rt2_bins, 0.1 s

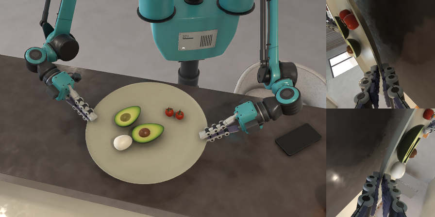R 565 -466 88, 68 60 -42, 16 44 89, 5. L 692 -114 88, 4 -90 -44, 16 44 -88, 5. Camera 1167 -317 839, -62 9 -78, 15 99 0

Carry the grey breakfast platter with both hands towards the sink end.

0 118 113 128 128 128 126 254 121 112 128 128 128 126 254
